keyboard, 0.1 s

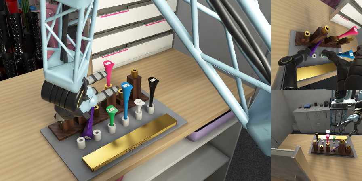R -160 561 721, -6 71 70, 75 -43 50, 37, tips 0 -32 176, 30 125 157, 0 28 178, -30 122 160. Camera 736, 2 57 82, 100 -3 0

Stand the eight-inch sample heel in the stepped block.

> a3 f10 w1 i2 e3
